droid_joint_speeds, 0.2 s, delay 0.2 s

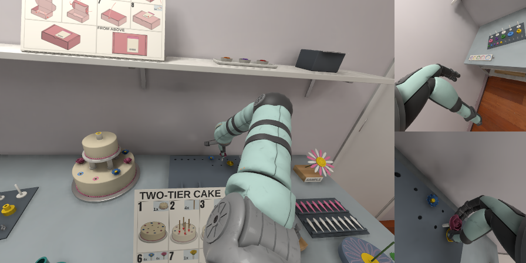R joints 33 114 -87 81 83 -36 86, 203 -791 111, -20 -6 -98, 28 -96 0, 30, tips 13 17 104, 20 59 105, 5 60 105. L joints 15 131 17 98 147 -85 47, 408 364 507, 0 0 -100, -100 0 0, 81, tips 13 10 103, 18 -89 104, 3 -90 105. Torso joints 280. Base. Head -66 27. Camera 76 -85 615, 32 -81 -48, -91 -41 8

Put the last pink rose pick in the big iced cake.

[0.01, 0.37, 0.37, 0.70, -0.30, -0.07, -0.09, 0.67, 0.000, 0.000, 0.000, 0.000, 0.000, 0.000, 0.000, 0.000, 0.000, -0.02, 0.01, 0.01, -0.01, 0.00, 0.01, -0.01, 0.00, 0.000, 0.000, 0.000, 0.000, 0.000, 0.000, 0.000, 0.000, 0.000, -0.001, 0.000, 0.000, 0.00, 0.00, 0.00]
